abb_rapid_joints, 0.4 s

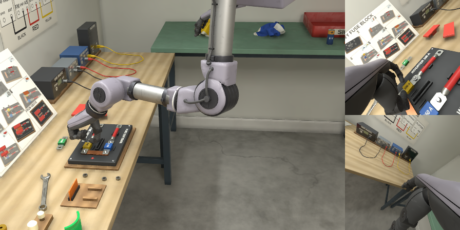R joints -26 60 114 35 -44 31, 408 -474 183, 0 0 -100, 100 0 0, 96, tips 15 -12 123, 26 105 124, 5 106 125, -16 106 122, -40 102 103. L joints -10 13 99 5 -52 13, 429 358 51, 0 0 -100, -99 -14 0, 9, tips 16 -29 109, 22 -64 110, 5 -43 74, -11 -40 66, -27 -38 60. Torso joints 638. Base. Camera -372 1160 704, 46 -76 -46, -86 -50 -3
T_ROB_R: MoveAbsJ [-26.2,60.3,114.3,34.6,-43.8,31.0], vmax, fine, tool0;
T_ROB_R: g_MoveTo 96.0;
T_ROB_R: Set_thumb [15.0,-12.1,123.1];
T_ROB_R: Set_index [25.9,105.4,124.4];
T_ROB_R: Set_middle [5.0,106.3,125.3];
T_ROB_R: Set_ring [-16.1,106.2,121.7];
T_ROB_R: Set_little [-39.7,102.0,103.2];
T_ROB_L: MoveAbsJ [-9.7,12.9,98.5,5.3,-52.2,12.5], vmax, fine, tool0;
T_ROB_L: g_MoveTo 9.2;
T_ROB_L: Set_thumb [15.7,-29.2,108.8];
T_ROB_L: Set_index [22.4,-63.7,110.0];
T_ROB_L: Set_middle [5.0,-43.3,74.1];
T_ROB_L: Set_ring [-11.3,-40.3,66.0];
T_ROB_L: Set_little [-27.1,-37.9,59.7];
Set_torso [638.4];
Set_base [0.0,0.0,0.0];

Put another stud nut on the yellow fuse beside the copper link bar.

T_ROB_L: MoveAbsJ [-18.1,21.5,98.3,-5.1,-50.5,45.5], vmax, fine, tool0;
T_ROB_L: g_MoveTo 9.5;
T_ROB_L: Set_thumb [15.8,-29.4,108.8];
T_ROB_L: Set_index [22.2,-63.8,110.0];
T_ROB_L: Set_middle [5.0,-43.1,73.8];
T_ROB_L: Set_ring [-11.5,-40.3,66.2];
T_ROB_L: Set_little [-27.4,-38.0,59.2];
Set_base [0.1,0.0,0.0];
